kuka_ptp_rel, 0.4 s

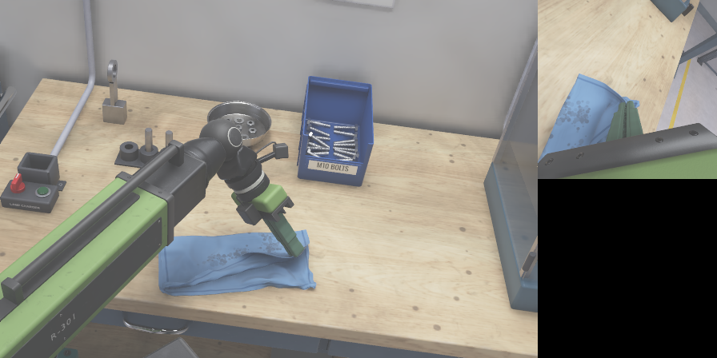R joints 69 79 -36 -82 20, 136 -648 63, -49 -34 -80, -86 3 52, 2. Torso joints 668. Camera -464 24 987, 54 -53 -65, -63 -77 10

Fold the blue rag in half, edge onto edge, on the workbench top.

PTP_REL {A1 5.14, A2 -2.7, A3 8.58, A4 0.64, A5 -8.75}
GRIP(4.4)
SET_torso({t1 -0.9})
